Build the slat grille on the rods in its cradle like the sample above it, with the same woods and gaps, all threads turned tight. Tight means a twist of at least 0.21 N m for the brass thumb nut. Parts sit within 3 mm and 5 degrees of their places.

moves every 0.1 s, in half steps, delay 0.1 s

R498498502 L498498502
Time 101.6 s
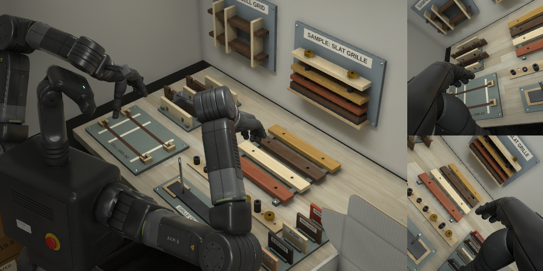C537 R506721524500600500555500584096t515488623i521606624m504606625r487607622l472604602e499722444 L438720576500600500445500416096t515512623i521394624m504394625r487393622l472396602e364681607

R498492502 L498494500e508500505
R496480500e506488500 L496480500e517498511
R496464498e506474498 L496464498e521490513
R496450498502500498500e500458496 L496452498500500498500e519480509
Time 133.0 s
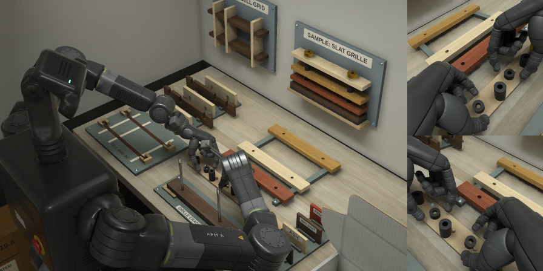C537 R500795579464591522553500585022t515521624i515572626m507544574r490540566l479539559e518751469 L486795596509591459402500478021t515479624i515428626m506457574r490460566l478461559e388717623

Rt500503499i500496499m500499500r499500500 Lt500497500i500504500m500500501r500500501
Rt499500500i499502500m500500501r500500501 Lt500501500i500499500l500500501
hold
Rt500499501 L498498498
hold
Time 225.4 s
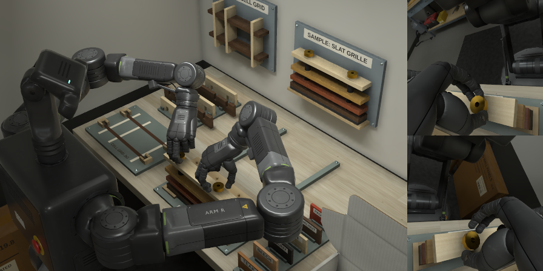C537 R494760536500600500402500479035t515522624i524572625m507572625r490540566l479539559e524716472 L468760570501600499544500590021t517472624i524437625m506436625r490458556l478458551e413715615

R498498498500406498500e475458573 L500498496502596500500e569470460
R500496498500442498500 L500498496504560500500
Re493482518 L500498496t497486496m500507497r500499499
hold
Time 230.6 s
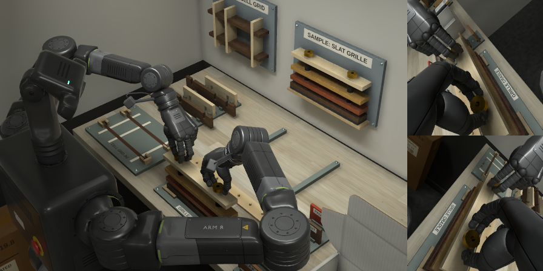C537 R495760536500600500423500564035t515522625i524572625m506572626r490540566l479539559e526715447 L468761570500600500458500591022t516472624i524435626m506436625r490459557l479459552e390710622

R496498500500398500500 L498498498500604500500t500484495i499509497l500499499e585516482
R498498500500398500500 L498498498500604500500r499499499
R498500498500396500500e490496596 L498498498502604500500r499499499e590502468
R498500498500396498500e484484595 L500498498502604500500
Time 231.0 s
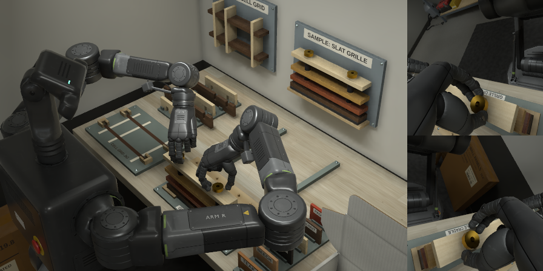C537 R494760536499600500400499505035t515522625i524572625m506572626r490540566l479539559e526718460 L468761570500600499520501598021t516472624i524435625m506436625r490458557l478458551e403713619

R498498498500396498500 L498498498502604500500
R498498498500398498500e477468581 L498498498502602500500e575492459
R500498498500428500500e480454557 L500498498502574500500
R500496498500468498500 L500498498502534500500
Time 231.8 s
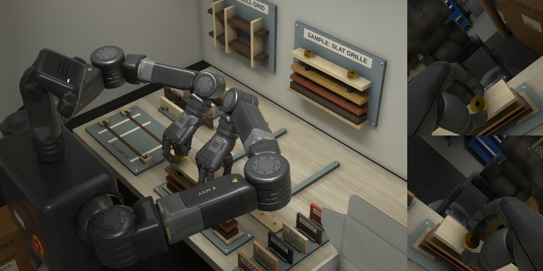C537 R494760536500600500427500432035t515522625i524572625m506572626r490540566l479539559e521710481 L468761570500600499584501554022t516472624i524435625m506436625r490457556l478458551e422711610

R498498498t500505500i500497501m500495500 Lt499490497i499506498m500505498
R498500498500502500500t500506500i500492501m500494500 L500498498502498500500t500498500i500501500m500501500
R498500498500504500500i500495500m500494500 L500498498502496500500t500501500i500499500m500499500
R500498498500506500500t500505500i500494500m500495500 L500498498502496500500t500501500i500499500m500499500
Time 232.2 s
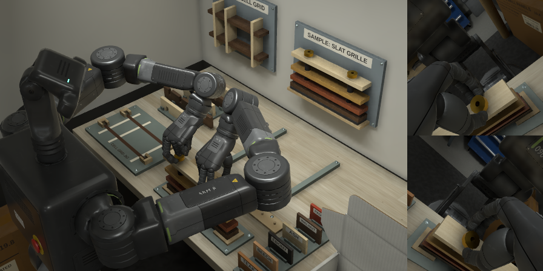C537 R494760536500600500426500433025t515526625i524566626m506566626r490540566l479539559e521710481 L468761570500600500583500556024t516473624i524434625m506435626r490457556l478458551e422711610

R500498498500506500500t501504499i500498499m500498499 L498498498502494500500t500502500i500498500m500498500
R498498498500510500500t501508498i499496499m500497498r500501498l500500498 L498498498500492500500t500502500i500498500m500498500
R498498498500518500500t502511497i499495498m500495497r500500497 L498498500500486500500t500505500i500495500m500493500r500501502l500501501
R498498498500530500500t502512497r500500497l501500497 L498498500500472500500t499504500r500503503l501503503
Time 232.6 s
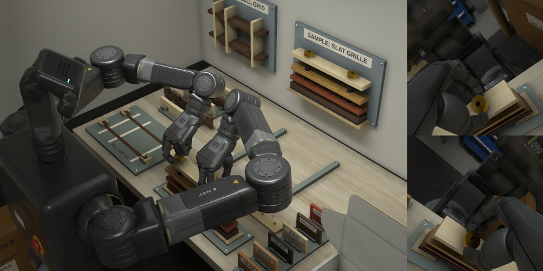C537 R494761536500600500421500439023t514528624i524565625m506565625r490540564l479539558e522711480 L468761570500600500579500561030t516476624i524431625m506431626r490458556l478459551e421711611

R498498498500548500500i499494498m500495498r500500497 L498498498500454500500r500502506l501502505e471496518
R498496498500574500500r500500497l501501498e516496443 L498498498500428500500r500501504l500501503
R498496498500592498500t502512497r500500497l500500498 L498498498502408500500l500500502
R498496498502600498500t503514496i499493498m500494498r500500497l500500498 L496496500500398498500r500500502l500500502
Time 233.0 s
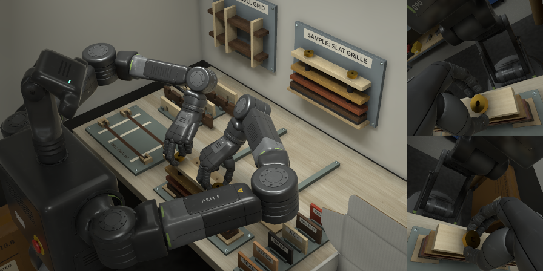C537 R494761536501600499402500483022t514528624i524565625m506565625r490540561l479540555e525710469 L469761569499600501543500590036t515479624i524428625m506427626r490460561l478461555e411711616

R498498498502602500500t503515495i499492498m500493497l500500498e512496407 L496498500500396498500e408496534
R500498498502602500500r500501498l500501498 L498498500500398498500r500500502l501500502
R500498498502604500500r500501498l500501498e498480412 L498498498500398500500r500500502l501500502e416480521
R498496498502602500500t503515496 L498496498498398500500r500500502
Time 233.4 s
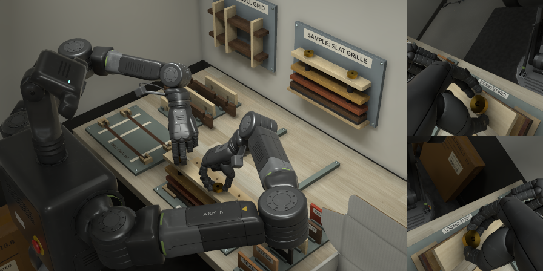C537 R495761536501600499411501545022t514529624i524565625m506565625r490540558l479540553e526709454 L468761570500600501479499598036t515479624i524428625m506427626r490460563l479461558e397710621

R498496498502598500500e488460435 L498496498498400498500r500500502l500500502e431464506
R498496498502588500500r499501499l500501499e485446455 L498498498500412498500l500500501e450450499
R498496498502580500500 L498498498500420498500
R498496498500574500500 L498498498500426500500
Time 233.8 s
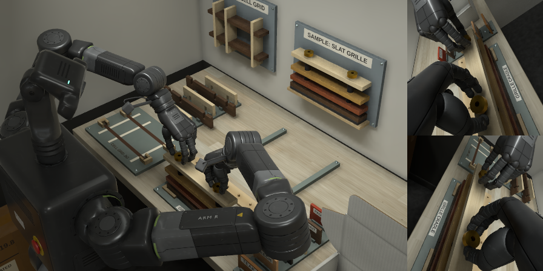C537 R494761536500600500464500593022t515529624i524565625m506565625r490541557l478541551e523699440 L468761570500600501419500558036t515479624i524428625m506427626r490460566l478461560e382700622

R498498500500570500500r500502499 L498498498498428500500
R498498500500570498500e501502508 L500496498500428500500e508504501
R498498500500576498500e513538519 L500498498500422500500e522542507
R500498500500588500500e515546539 L500500500500412500500e546548505
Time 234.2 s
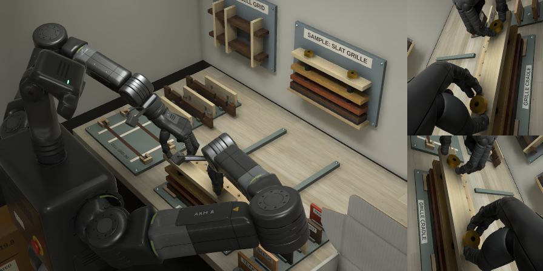C537 R494761536500600500507500600022t515529624i524565625m506565625r490543556l478542551e523696440 L468761569500600500402499518036t515479624i524428625m506427626r490460566l478461560e382697621

R500496500500580500500 L502496502500422498500
R500496500500546500500 L502496500500456498500
hold
hold
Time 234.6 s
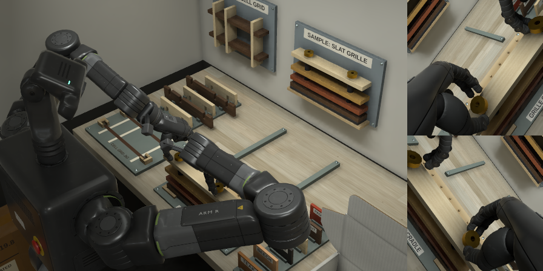C537 R494761536500600500549500587022t515529624i524565625m506565625r490543556l478542551e525701447 L468761569501600500403500475036t515479624i524428625m506427626r490460566l478461560e390703621

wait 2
R500496498500498500500t502512497i499493498m499495498 Lt500498500i500503500m501503499
R498496498500496500500t501505499i499497499m500498499 L498498500500504500500t500495500i500505500m501506499
R498496498500496500500t500499500i500501500m500501500 Li500505500
R500498500500494500500i500501500 L498498498500506500500t500496500i500505500m500505500
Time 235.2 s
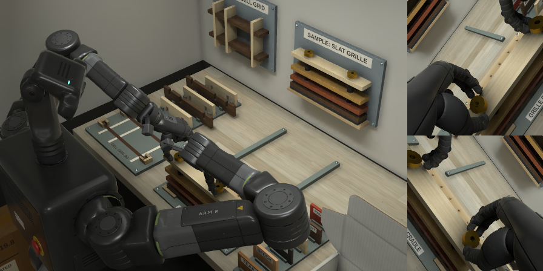C537 R494761536500600500547500588023t515528624i524566625m506565625r490543556l478542551e525701447 L468761569500600500403500476029t515476624i524432625m507431625r490460566l478461560e390703621

R500498500500492500500t500498500i500502500m500502500 L498498498500508500500t500496500i500504500m500504500
R498498498500490500500t500498500i500502500m500503500 L498498498500514500500
R498498498500476500500t500496500i500505500m500505500r500500501l500500501 L498498500500528500500t500498500m500501500
R498498498500458500500t500496500r500498504l500499504 L498498500500544500500t500492498i499505499m499504499r500500498l500500498
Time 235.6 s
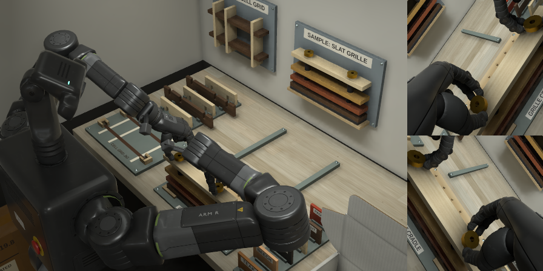C537 R494760536500600500541500591028t515525624i524568625m506568625r490543556l478542551e525702445 L468761569500600500401500484024t516473625i524435626m507434625r490460566l478461560e387704622

R498498498500440500500m500503500r500499503l500499503e494498466 L498500500500560500500t500485496i498508498m499507498r500500497l501500497e464496504
R498498498500428500500r500498506l501498505 L498500498500572500500t500484495i498508497m499508497r500500497
R500498500502422500500l500500503 L498498500500578500500t500483495i499509497m500509497r500500497l501499497
R500500500500422500500r500500504l500500503 L500498500500578500500r500500497
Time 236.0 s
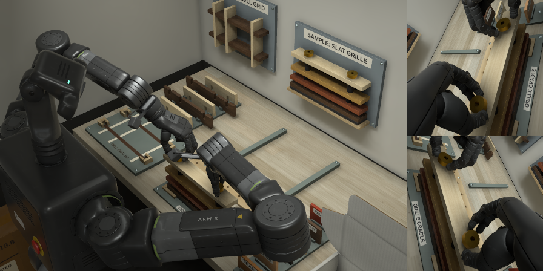C537 R494760536500600499498501600035t515522624i524572625m506572625r490541561l478540556e524703439 L468761569499600500404499528021t516472624i523436625m506435625r490460563l479461557e382704623

R500498500500420500500r500500502l500500502e507538511 L500498500500578498500t500485496l501499498e512514503
R498498500500416500500r500500502e510554527 L500498500500584498500t500484495r500499497l500500498
R500500498502410500500r500500502 L500498500500590500500l500500498
R500500498500404500500r500500502l501500501 L500498500500596500500t499485496m500508497r500499497l500500498e563528494
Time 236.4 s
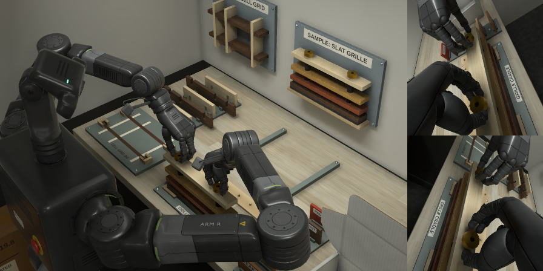C537 R494760536500600499443501582035t515522624i524572625m506572625r490540565l478540558e526712443 L468761569500600500435500576021t516472624i524437625m506435625r490459559l479460554e386709623

R498498500500398500500 L500498500500600500500
R498498500500396500500 L498498498500604500500e585514482
R498498500500398500500l500499501 L498498498500604500500t499485496i499507498m500507497r500499499l500499499
R498498498500396500500e490498594 L498498498502604500500t499486496
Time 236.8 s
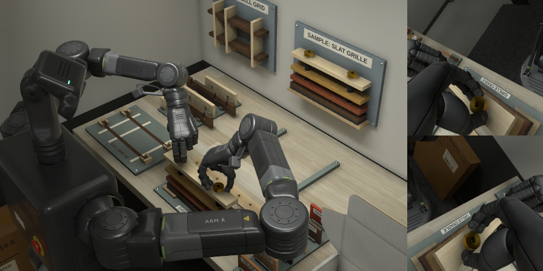C537 R495760536500600500403500525035t515522624i524572625m506572625r490540566l479540559e526716460 L468761570500600500500500600021t516472624i524437625m506436625r490459557l479460552e402712620

R498500498500396500500e486488593 L498498496502604500500i499506498
R498498498500396498500 L498498496502604500500r499499499l500499499e587500460
R498498498500398498500e477480583 L500498496502604502500e579492457
R500496498500422500500e480470559 L500498496502580502500e561482462
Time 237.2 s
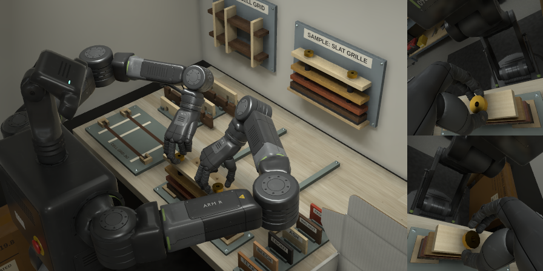C537 R494761536500600500408500461035t515522624i524572625m506572625r490540566l478539560e524715474 L468761570501600499560500580021t516472624i524437625m507436625r490458556l478459551e415713614

R500498498500462500500 L500498496502540500500t499484495i498507498
hold
R498498496500500498500 Li498508498m499508497
Lt498483495
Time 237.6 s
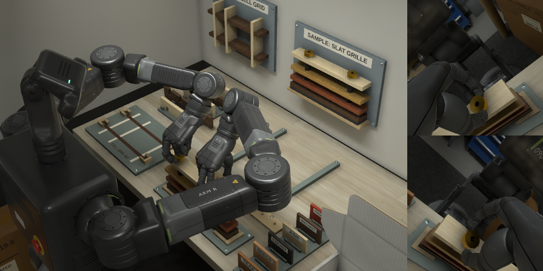C537 R494761536499600500427500432035t515522624i524572625m506572625r490540566l478539560e521711481 L468761570500600499584500554021t516472624i524437625m507435625r490457556l478458551e422711610

Ri499499500 Lt498484496
R500498498500502500500t500505500i499495500m500496500 Lt499492498i499504499m500504499
R500498498500504500500i500495500 L500498496502498500500t501500500i500499500m501500500
R500498498500504500500i500495500m500496500 L500498496502496500500t500501500m500499500
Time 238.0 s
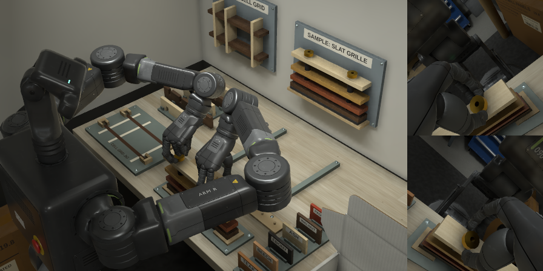C537 R494760536500600500426500432030t515524624i523569625m506570625r490540566l478539560e521711481 L468761570500600499584500554022t516473624i524436625m506435625r490457556l478458551e422711610

R500498496500504500500t500504500i500495500m500496500 L498498496502494500500t500501500i500498500m500498500
R498498498500508500500m500496500 L498498498502494500500t499502500i500498500m500498500
R498498498500512500500t500499500i500499500m500499500 L498498498502492500500t499503500i500497500m500497500
R498500498500522500500t501505499i500498499m500499499r500500499l500500499 L498498500502480500500t499505500i500494500m500495500r500501502l500501501
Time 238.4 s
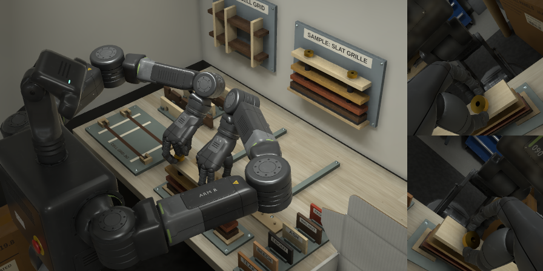C537 R494760536500600500424500435024t515527624i524565626m506566625r490540566l478539560e521711481 L468761569500600499582500557026t517475624i524434625m507433625r490457556l478458551e421711610

R498500500500536500500t501511497i499495498m500496498r500500497l501500497 L498498500502466500500t499504500r500502506l501502505
R498498500500558500500t502516496i499493498m500494498e513498455 L498498500500442500500t499502500r500501505l500502504e463498522
R498498500502582498500r500500497l501501497 L498498500500418500500l501501506
R498498498502598498500i499492498m499493498r500500497l501501497e518494415 L498498500500402500500r500500502
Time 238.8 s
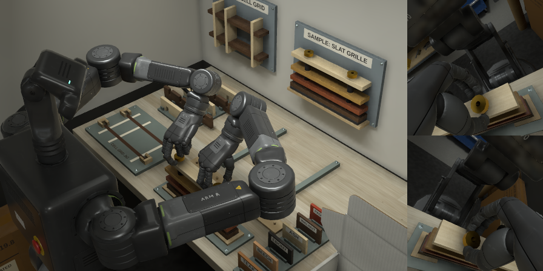C537 R495761536500600499407500464021t515529624i524564625m507566625r490540564l479539557e524711471 L468761569500600500559500581036t515479624i524428626m507428625r490459561l478460555e413711615

R498498498502602500500t501514496m499492498r500500497 L496498500500398498500r500500502l501500504
R500498500500602500500t501515496r500500497l500500498 L496498500500396498500r500500502l500500502e412490530
R500498500500602500500r500500497l500500498e502484412 L498498500500398498500r500500502
R500498500502602500500m500492497l500500498 L498498500500398500500r500500502
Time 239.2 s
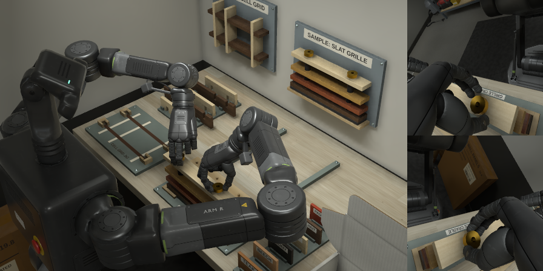C537 R494761536501600499406501535021t515529624i524564625m506566625r490540560l479540554e526709453 L468761569500600501490499600036t515479624i524428626m507428625r490459563l478461559e396709621

R500498498502602500500r500501497l500501498 L498496500500396498500
R498500498502596500500e488456443 L498500498498404498500r500501501e440464502
R498498498500584500500 L500496498498416498500r500501501
R500498498500576500500r499501499l500501499e485446479 L500496498500424500500e478452493
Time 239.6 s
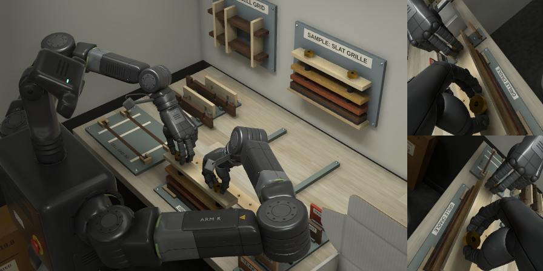C537 R494761536500600500444500583021t515529624i524564625m506566625r490541557l479541552e525704442 L468761570500600501434499575036t515479624i524428626m507428625r490459565l478461560e385704622

R502498498500574500500 L500496498500426500500
R500498498500572500500e496484500 L500498496500428500500e498484498
R500500498500572500500t501514496m500492497r500502499e507522509 L498500498500428500500e510524505
R502500498500580498500e514548527 L500500498500420500500e530548508
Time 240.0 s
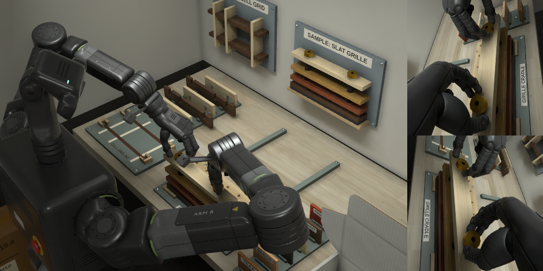C537 R494761536500600500500500600021t515529624i524564625m506566625r490542556l478542551e523698440 L468761569500600500403500525036t515479624i524428626m507428625r490460566l478461560e383699621

R502498498500590498500 L502498500500410500500e554538502
R502498498500568500500e507514549 L502496498500432498500
R502498498500530500500 L502496498
hold
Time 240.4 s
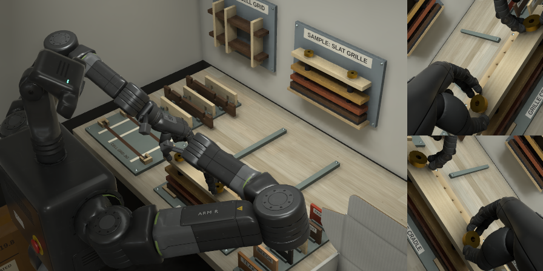C537 R494761536500600500548500588021t516529624i524564625m507566625r490543556l478542551e525703447 L468761570500600500403500475036t515479624i524428626m507428625r490460566l478461560e390704622

hold
Rt500512497i498493498m499494498 Lt500498500i500502500m500502500
R502498498500496500500t500505499i499497499m500497499 L500498498500504500500t500495500i500506500m500505500
R502498498500494500500t500499500i500501500m500501500 Lm500505500
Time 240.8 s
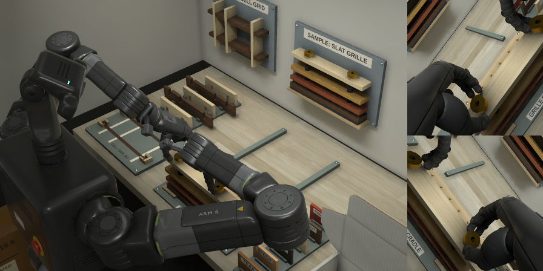C537 R494761536500600500548500588022t516529624i524564625m506566625r490543556l478542551e525703447 L468761570500600500403500476032t515477624i524430626m507430625r490460566l478461560e390704622

R502498496500494500500t500499500 L500498498500506500500t500495500i500506500m500505500
R502498498498494500500t500499500i500502500m500502500 L498498498500508500500t500496500i500504500m500504500
R500498498498488500500t499498500i500502500m500502500 L498498498500514500500t500496500i500501500m500501500
R498498500500474500500t499496500i500505500m500505500 L498500498500528500500t500495499i499504499m500503499
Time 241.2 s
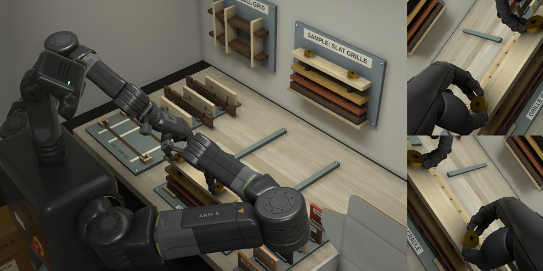C537 R495761536500600500543500590027t517526625i524567626m507568625r490543556l478542551e525703446 L468761569500600500402500482024t516473625i524434626m507434626r490460566l478461560e389704622

R498498498500458500500t499494500i500506500r500499502l500499501 L498500498500544500500t500489497i499507498m499506497r500500497l501500498e470500502
R498500498500440500500t499496500i500504500r500498506l500498505e494498464 L498500500500560502500t501484495i498509497m499509496e468492502
R498500498500428500500r500498504 L498498500500570500500t500485495r500500497l501500497
R500498500502424500500r500498506 L498498500500576500500t499490497i499505499m500506498r500500497
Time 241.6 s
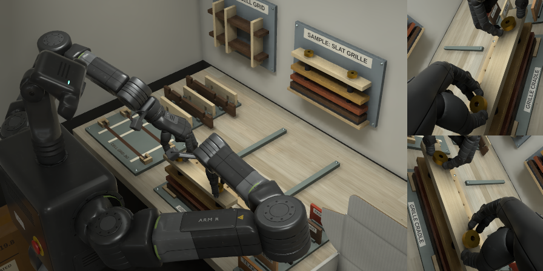C537 R494761536500600499505501600036t515521625i524572626m507572625r490541560l478540555e524703440 L468761569499600500402499521021t517471624i523436625m506434625r490460563l479461557e382704622

R500498500500422500500i499500500r500499505l501499503 L500498500500580500500t499488497i499506499m500507498l501500498
R500496500500420500500l501499503e508536507 L500498500500580500500t498489497r500500497l500500498e512510503
R498498500500414500500r500500502e510554525 L500498500500584498500t498487497i499507498l500500498
R498500498500408502500r500500501l500500502 L500498500500590500500t499485495m501507497r500499497l500500498
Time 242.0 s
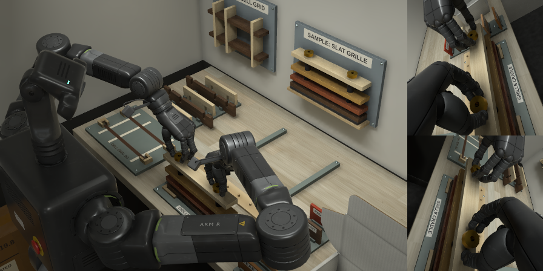C537 R494761536501600499450501587036t515521625i523572626m507573625r490540565l479539558e525710441 L468761569500600500429500570021t516472624i523436626m505435625r490460560l479460555e384707623

R500500500500404500500r500500501 L500498500500596500500t498485496l500499498e561524494
R500498500500400500500 L498498500500600500500t498486496r500499498l500499498
R498498500500398500500 L498498498500604500500r500499498l500499498
R496498498500396500500 L498498498500606500500e590512476
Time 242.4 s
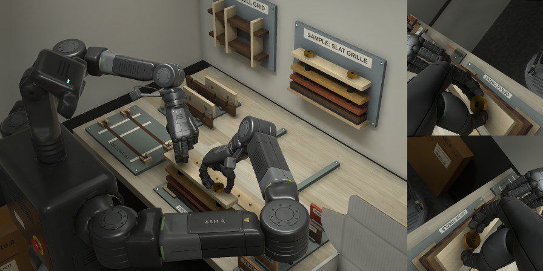C537 R495761536500600499406500534036t515521625i523572626m507573625r490540566l478539560e526716455 L468761570500600500491500600021t516472624i524437625m507435625r490459557l478459552e398712621

R498498498500396500500e492500594 L498498498500604500500
R498498498500396500500e486488591 L498498496502604500500t498485496r500498499l500499499
R498498498500396500500 L498498496502604502500
R498496498500396498500e477476583 L500498496504604500500e579492455
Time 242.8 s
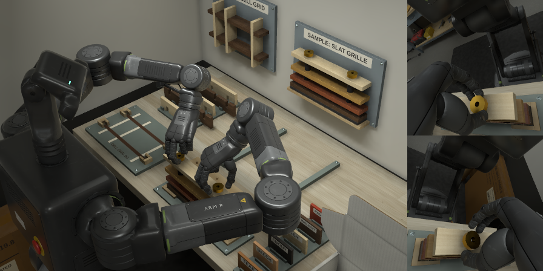C537 R494761536499600500405499470036t515521625i523572626m507573625r490540566l478539560e525716469 L468761570501600499552500585021t516472624i524436625m507435625r490458556l478459551e411713616

R500500498500422498500e480468559 L500498496502580500500e558484464
R500498498500462498500 L500498496502540500500
hold
hold
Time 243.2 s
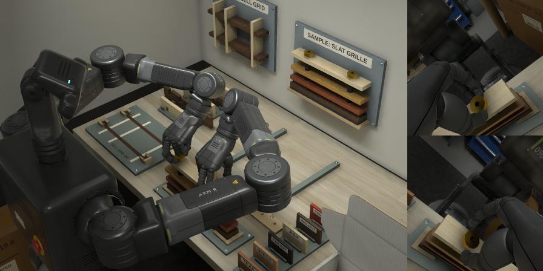C537 R494761536500600500427500432036t515521625i523572626m507573625r490540566l478539560e521711481 L468761570500600499584500555021t517472624i524436625m507435625r490457556l478458551e422711610

Lt496486496
hold
L500498496502502500500
R500498496
hold
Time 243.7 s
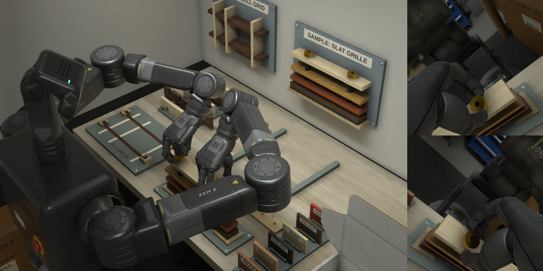C537 R494761536500600500427500432036t515521625i523572626m507573625r490540566l478539560e521711481 L468761570500600499584500555021t516472624i524436625m507434625r490457556l478458551e422711610

hold
Rt500501500i500499500 Lt497487496m499507498
R500498496500502500500t500506500i500495500m500496500 L500498496502498500500t498494498i500503499m500503499
R500500496500504500500i500495500 L500498496502496500500t500501500i500499500m501500500
R500500496500504500500t500505500i500494500m500496500 L500498496502496500500m500499500
R500498498500506500500t500505500i500495500m500496500 L498498496502494500500t500501500i499498500m500498500
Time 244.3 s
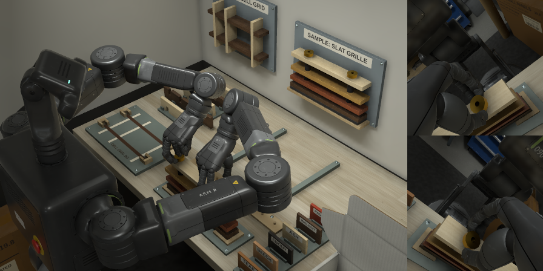C537 R495761536500600500426500433028t515526625i523568626m507569625r490540566l478539560e521712481 L468761570500600499583501556024t517473624i524435626m507433625r490457556l478458551e422711610

R500498498500510500500t500499500m500496501 L498498498502492500500t500502500i499498500m500498500
R498498498500514500500t500501499i500498499m499500500 L498498498502490500500t499503500i500497500m500497500
R498498498500528500500t501508498i500496499m500498499r500500499l501501499 L498498498502476500500t499505500i500494500m500496500r500501502l500501501
R498498498500544500500t502515496i499494498m500495497r500500497l501501498e510500467 L498498500502458500500t499504500i500495500r500502506l501502505
